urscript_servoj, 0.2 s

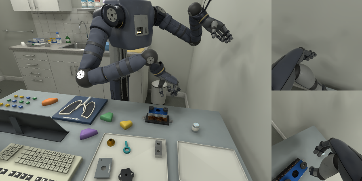R joints 13 39 -26 124 49 -75 -7, 429 -148 170, 0 0 -100, 64 76 0, 37, tips 15 21 124, 24 73 125, 6 73 125, -10 40 65, -21 39 59. L joints 51 38 -36 134 24 -113 126, 531 182 420, 60 -45 -66, -50 -86 13, 96, tips 15 12 123, 21 -106 124, 4 -106 125, -13 -107 122, -28 -104 102. Torso joints 855. Base. Camera 758 -741 535, -60 65 -46, 73 68 0
servoj([0.2335, 0.6846, -0.4543, 2.1569, 0.8544, -1.3043, -0.1193]) # right
rq_move(156) # right
set_thumb([0.015, 0.021, 0.124]) # right
set_index([0.024, 0.073, 0.125]) # right
set_middle([0.006, 0.073, 0.125]) # right
set_ring([-0.010, 0.040, 0.065]) # right
set_little([-0.021, 0.039, 0.059]) # right
servoj([0.8881, 0.6610, -0.6322, 2.3354, 0.4243, -1.9710, 2.1905]) # left
rq_move(0) # left
set_thumb([0.015, 0.012, 0.123]) # left
set_index([0.021, -0.106, 0.124]) # left
set_middle([0.004, -0.106, 0.125]) # left
set_ring([-0.013, -0.107, 0.122]) # left
set_little([-0.028, -0.104, 0.102]) # left
set_torso([0.855])
set_base([0.000, 0.000, 0.0000])

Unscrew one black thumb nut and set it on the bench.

servoj([0.1726, 0.6368, -0.4300, 2.1949, 0.6933, -1.3280, 0.0310]) # right
rq_move(144) # right
set_thumb([0.015, 0.018, 0.125]) # right
set_index([0.024, 0.075, 0.126]) # right
set_middle([0.007, 0.076, 0.125]) # right
set_ring([-0.010, 0.040, 0.067]) # right
set_little([-0.021, 0.039, 0.060]) # right
servoj([0.8844, 0.6635, -0.6316, 2.3387, 0.4234, -1.9696, 2.1918]) # left
set_torso([0.856])
set_base([0.000, 0.000, -0.0001])
